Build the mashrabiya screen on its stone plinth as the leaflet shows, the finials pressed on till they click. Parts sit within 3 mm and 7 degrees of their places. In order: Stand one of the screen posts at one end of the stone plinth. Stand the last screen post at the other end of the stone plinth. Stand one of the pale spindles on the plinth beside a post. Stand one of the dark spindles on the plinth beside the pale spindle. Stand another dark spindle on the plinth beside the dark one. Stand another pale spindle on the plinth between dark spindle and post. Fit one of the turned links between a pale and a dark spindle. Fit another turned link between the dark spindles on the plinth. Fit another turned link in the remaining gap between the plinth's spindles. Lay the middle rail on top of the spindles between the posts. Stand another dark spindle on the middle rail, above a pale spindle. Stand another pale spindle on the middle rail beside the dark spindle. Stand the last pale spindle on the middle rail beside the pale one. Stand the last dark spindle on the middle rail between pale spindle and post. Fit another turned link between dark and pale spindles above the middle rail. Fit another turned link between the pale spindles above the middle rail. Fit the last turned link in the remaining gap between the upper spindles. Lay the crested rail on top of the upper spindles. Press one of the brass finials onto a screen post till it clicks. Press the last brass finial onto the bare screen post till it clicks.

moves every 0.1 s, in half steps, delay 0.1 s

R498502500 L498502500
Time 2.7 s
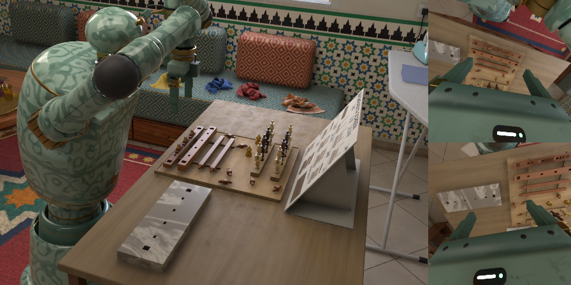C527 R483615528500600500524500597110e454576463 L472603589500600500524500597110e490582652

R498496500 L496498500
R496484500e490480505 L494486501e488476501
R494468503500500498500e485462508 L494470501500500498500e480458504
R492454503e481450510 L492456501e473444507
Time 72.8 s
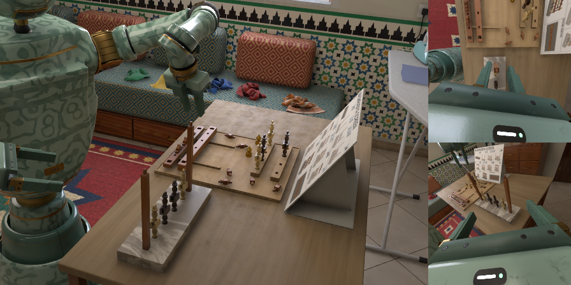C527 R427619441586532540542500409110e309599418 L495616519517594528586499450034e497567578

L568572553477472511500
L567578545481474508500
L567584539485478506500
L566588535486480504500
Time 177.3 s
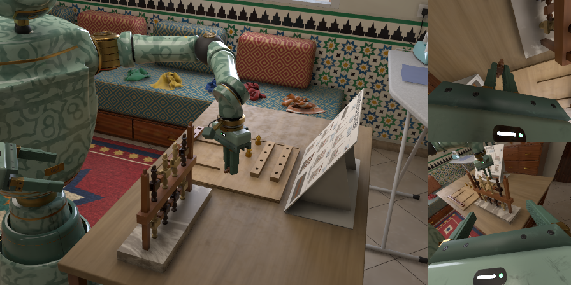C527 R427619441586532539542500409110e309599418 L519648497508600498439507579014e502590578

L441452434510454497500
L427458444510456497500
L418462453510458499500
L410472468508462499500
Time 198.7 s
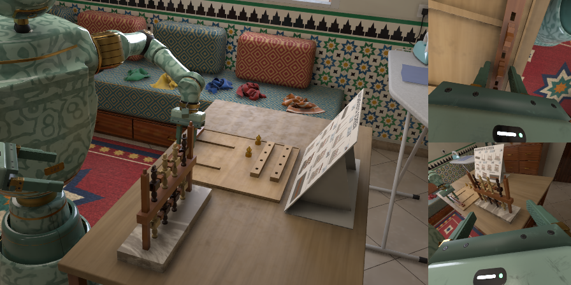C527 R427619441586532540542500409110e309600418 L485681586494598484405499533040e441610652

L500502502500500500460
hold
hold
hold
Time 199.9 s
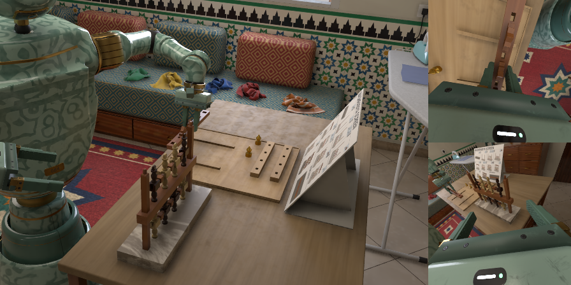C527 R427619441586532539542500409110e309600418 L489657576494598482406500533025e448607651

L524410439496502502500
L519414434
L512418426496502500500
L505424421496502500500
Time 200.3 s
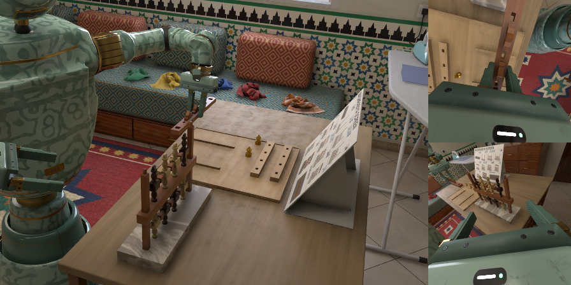C527 R427619441586532539542500409110e309600418 L493638563493598481406500534025e464602644

L496432412494504501500
L486444407494504503500
L481454401
Re492504503 L479460400496502500500e589426378
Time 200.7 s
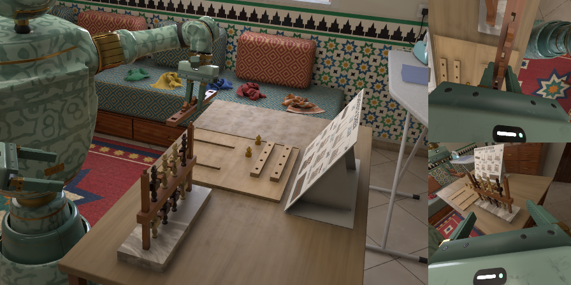C527 R427619441586532539542500409110e309600418 L491624544491597479407500536025e480595632

L481464397
L483464397498502498500
L483470395500500500500
L485474395502500498500
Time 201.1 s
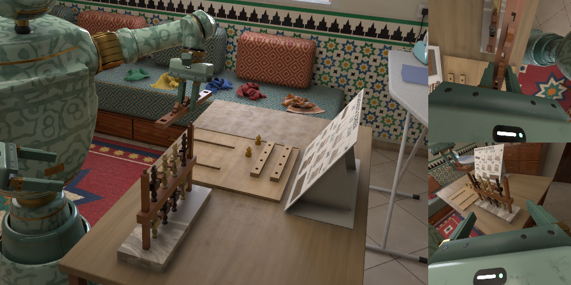C527 R427619441586532539542500409110e309600418 L487617525492597479407500537025e493584613

L486478393502498498500
L486482393500496498500
L485496395500494500500
L483516401502494498500
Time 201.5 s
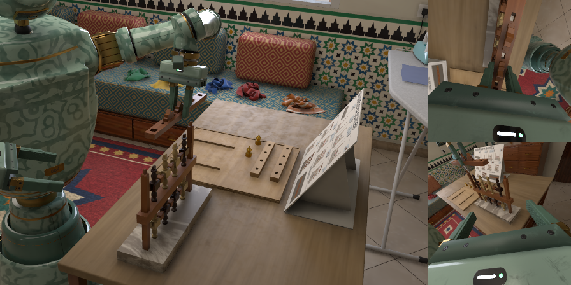C527 R427619441586532539542500409110e309600418 L483611499493598481406500535025e499575589

L485530417502494498500
L490534441
L495528468
L499516490
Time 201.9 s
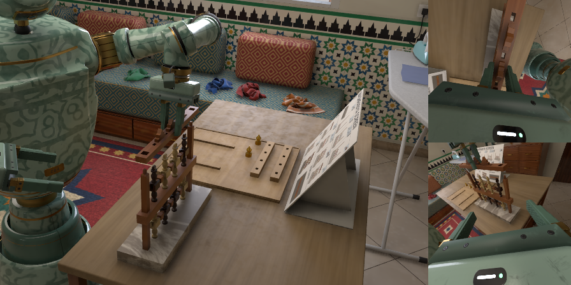C527 R427619441586532539542500409110e309600418 L480617483495598483405500532025e499573571

L502506502500500500500
hold
L500502504
L502508504
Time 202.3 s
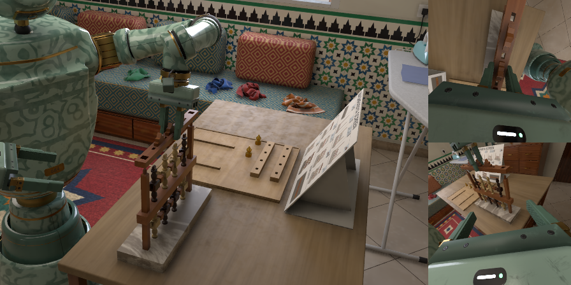C527 R427619441586532539542500409110e309600418 L480618482495598483405500532025e499574569

L504516504
L504524504502500502500
L502526504
L500526504500500500500
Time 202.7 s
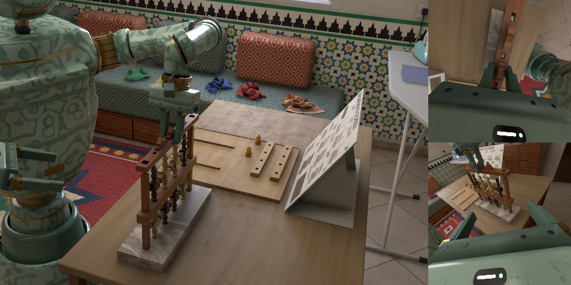C527 R427619441586532539542500409110e309600418 L481620482494599484405500532025e499575568

L501522506
L501520506
L501518506
L500516504
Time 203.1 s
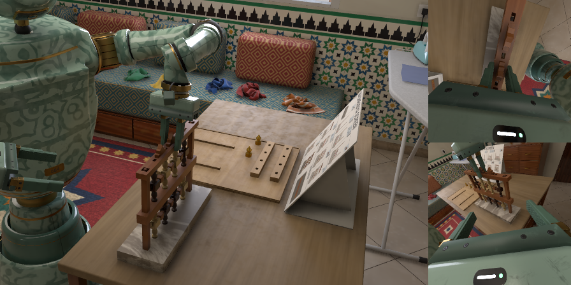C527 R427619441586532539542500409110e309600418 L481625482494599484405500532025e500578568

L500516504
L500514504
hold
hold
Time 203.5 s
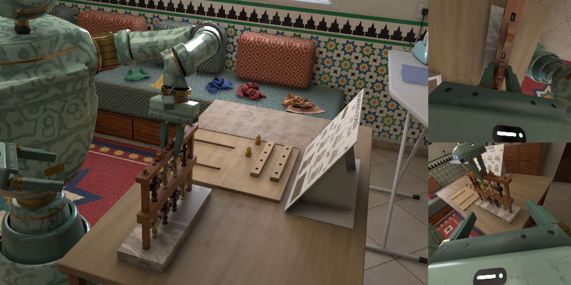C527 R427619441586532539542500409110e309600418 L481628482494599484405500532025e500579568

L501504506500500500515
hold
hold
L502504504
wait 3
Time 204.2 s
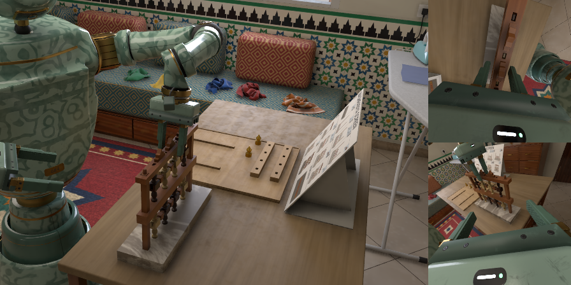C527 R427619441586532540542500409110e309600418 L481628482494599484405500532040e500579568

hold
L500490504
L500470504
L504450514500502500500
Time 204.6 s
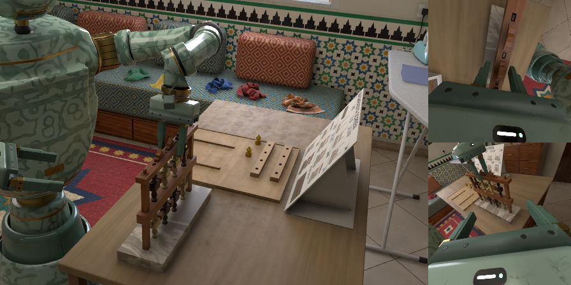C527 R427619441586532540542500409110e309600418 L481626482494599484405500532040e500579568

L509438529502506500500
L520442552502508500500
L532454575504510500500
L544474592504512498500
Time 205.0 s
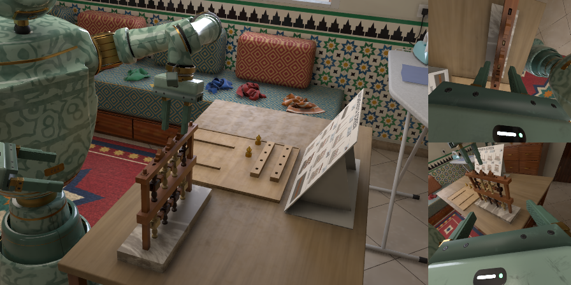C527 R427619441586532540542500409110e309600418 L483614489494599485407500536040e499573573

L553496597504512498500
L555516599504510498500
L557526598504510500500
L557534596504510500500
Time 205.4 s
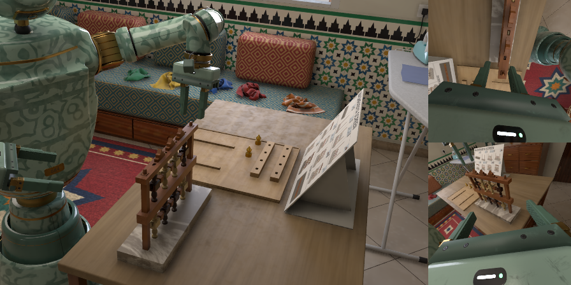C527 R427619441586532540542500409110e309600418 L493614508495599487410500543040e498574590

L559538594504510498500
L558544592506508497500
L558550588506508497500
L558556586504510498500
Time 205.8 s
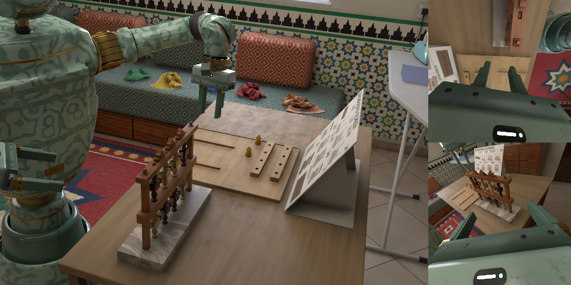C527 R427619441586532540542500409110e309600418 L504620524494599490413500549040e495580606

L555560584504510498500
L553562583504510498500e493508511
L553566579504510498500
L553566577504508498500
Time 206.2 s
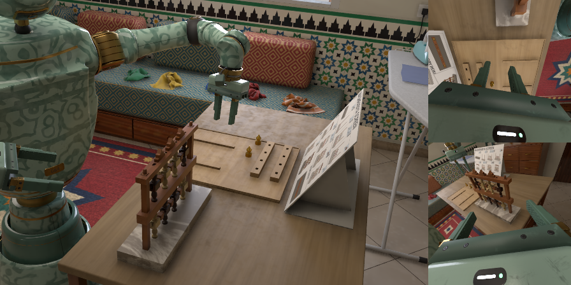C527 R427619441586532539542500409110e309600418 L516633542495600492417500555040e491587617

L550570575506508497500
L550570575504510496500
L548570575504510496500
L546570575504510498500
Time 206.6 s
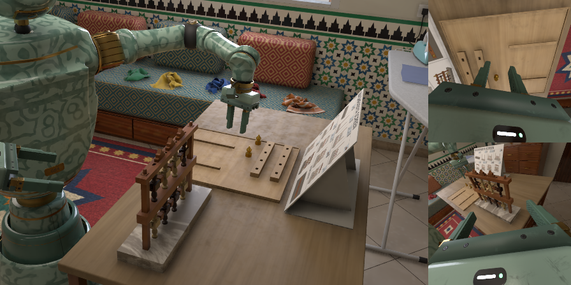C527 R427619441586532540542500409110e309600418 L525646555496600495420500560040e487593624

L546570575504510498500
L544570574502510496500
L540570570502510496500
L535560561504510496500
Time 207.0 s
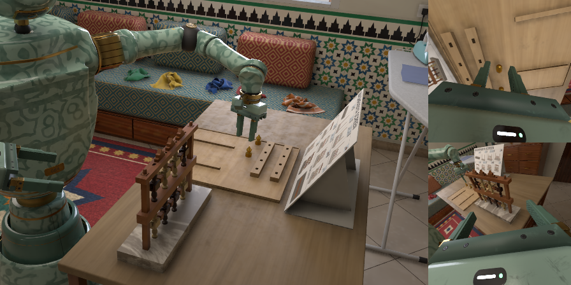C527 R427619441586532539542500409110e309599418 L536662572498600497425500566040e485596627

L527546545504508498500
L517530528
L507514513
hold
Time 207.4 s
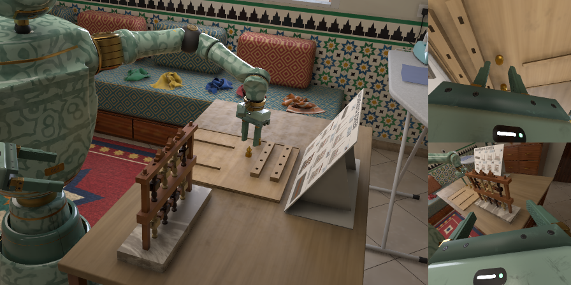C527 R427619441586532539542500409110e309600418 L541670581500600500428500570040e485597627

L502504502
hold
hold
hold
L502520500500502498496
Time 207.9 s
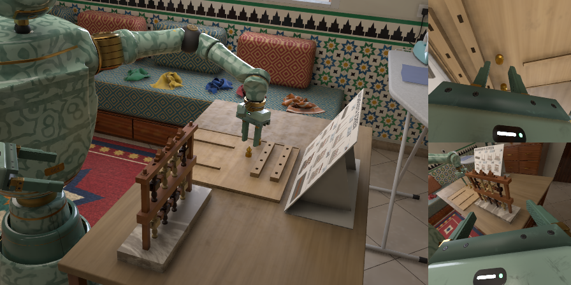C527 R427619441586532539542500409110e309600418 L541670581500600500428500570040e485597627

L502538500
L500548500
L500548502
L500542500
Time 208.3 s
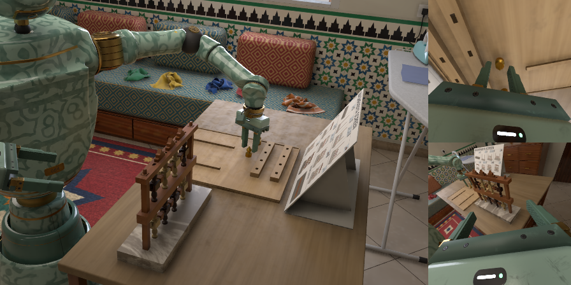C527 R427619441586532540542500409110e309600418 L541677580501600500429501570036e486597625

L502534502
L502522502
hold
hold
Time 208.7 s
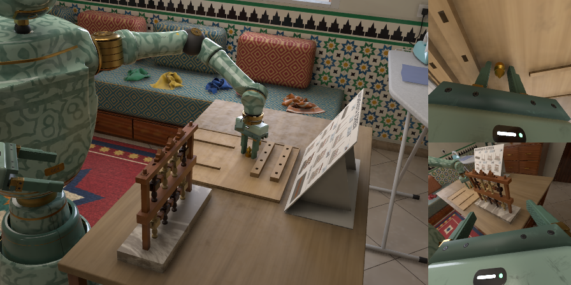C527 R427619441586532539542500409110e309600418 L541682580501600500429501570036e487598623

hold
L502504502498500500464
hold
hold
hold
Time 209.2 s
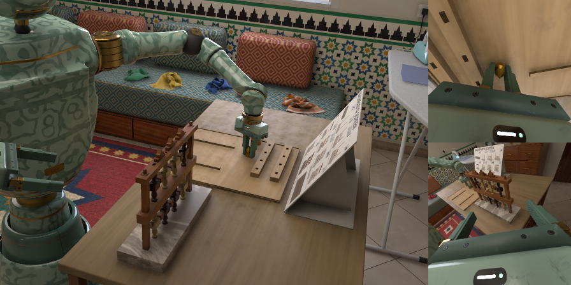C527 R427619441586532539542500409110e309600418 L541682580501600499429501570020e487598623

L500500500
L500480496
L497458488500498500500
L489440471502496500500
L478430450502494500500
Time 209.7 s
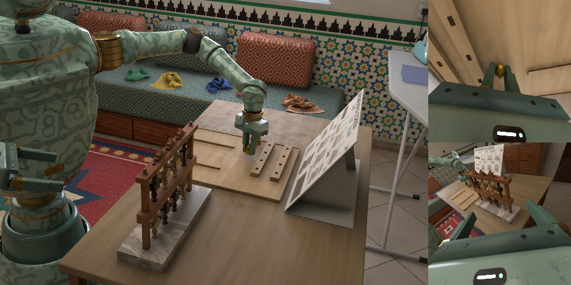C527 R427619441586532540542500409110e309600418 L540677579501600499428501570020e486597625

L471424437500494500500
L468424431500492500500
L466426427500490502500
L463430424498490502500
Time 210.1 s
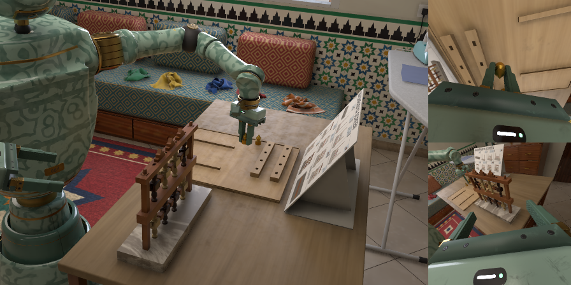C527 R427619441586532540542500409110e309600418 L534661567502600500425502566020e486596625

L463432422498490502500
L461432422498490502500e543460431
L459434422498490502500e542454425
L459436420498490502500e539452417
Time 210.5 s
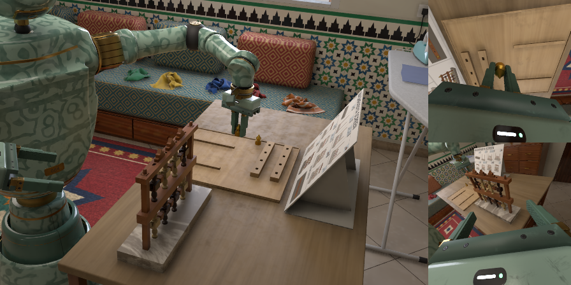C527 R427619441586532539542500409110e309599418 L526646550501600500420501561020e490592619

L459440418498490502500e538454409
L459440418496488502500e536452404
L457444416496488502500
L455446416498490502500
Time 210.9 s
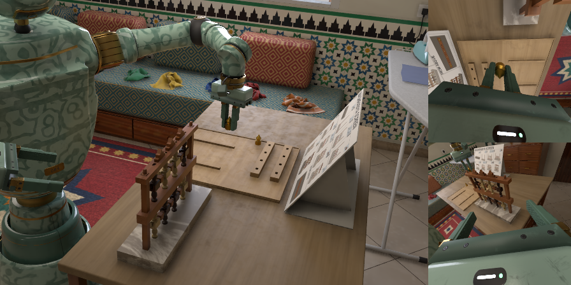C527 R427619441586532540542500409110e309599418 L518633533500600499416501554020e495585608

L453450417500490500500
L452454415500490500500
L452458413500492500500
L450462411500492500500
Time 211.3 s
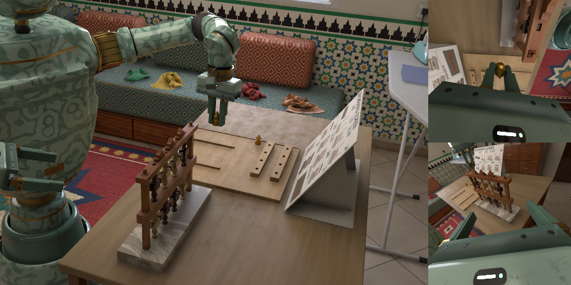C527 R427619441586532539542500409110e309599418 L508622514500600499412501547020e499577593

L448466411500492498500
L446470411502492498500
L446472411502492500500
L446476409500492500500
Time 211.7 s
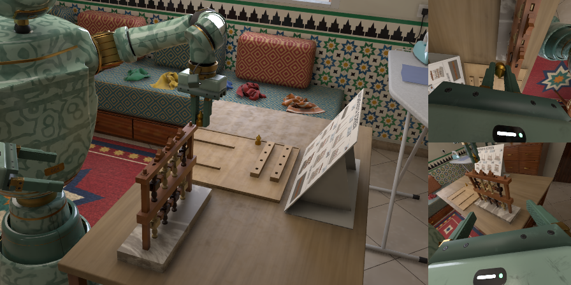C527 R427619441586532539542500409110e309599418 L497614495501600500409501542020e499571573

L446482409500492500500
L444490410498492500500
L444504410498494500500
L444516412496494500500
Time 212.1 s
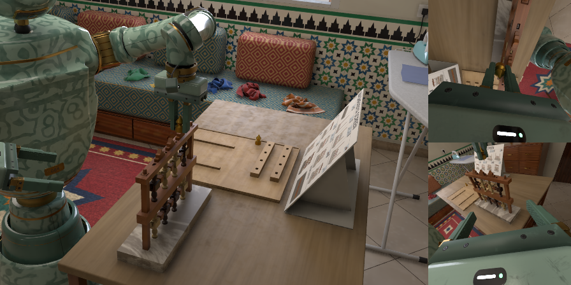C527 R427619441586532539542500409110e309599418 L485610475501600502407500536020e493566552

L445530416496494500500
L450538425
L460536444498496500500
L474530463
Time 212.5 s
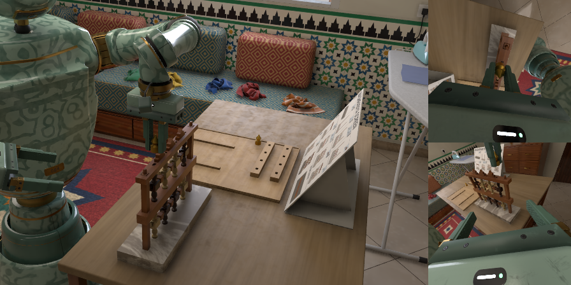C527 R427619441586532539542500409110e309599418 L474613458500600501406500533020e484569534

L488518485
L496508500
hold
L501504508
